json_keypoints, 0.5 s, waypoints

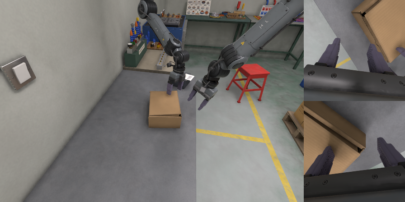R 183 70 100, 14 -2 -99, -99 7 -14, 94. L 270 258 154, 12 -28 -95, -9 -96 27, 60. Base. Camera 892 526 671, -58 -53 -62, -67 74 0
{"right": {"points": [166.6, 71.9, 219.2, 239.7, 66.3, 108.4, 127.1, 73.9, 92.4]}, "left": {"points": [255.4, 291.7, 268.1, 266.1, 220.0, 164.5, 273.6, 296.5, 143.1]}, "base": [0.0, 0.0, 0.000]}

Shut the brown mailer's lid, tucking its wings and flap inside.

{"right": {"points": [159.6, 77.8, 202.1, 232.1, 72.5, 90.9, 119.4, 79.8, 75.5]}, "left": {"points": [256.0, 294.5, 270.8, 266.5, 222.9, 167.1, 274.1, 299.3, 145.7]}, "base": [0.0, 0.1, 0.000]}
